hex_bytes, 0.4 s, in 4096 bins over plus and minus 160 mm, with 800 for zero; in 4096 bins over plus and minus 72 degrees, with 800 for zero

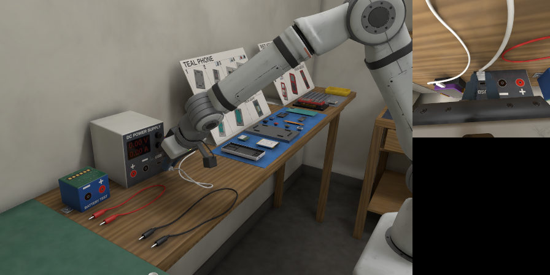R -97 408 821, -42 79 44, -67 6 -74, 15. Camera 454, 0 37 93, 100 0 0

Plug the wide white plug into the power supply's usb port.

79A7F88347F87FF7F5FFF
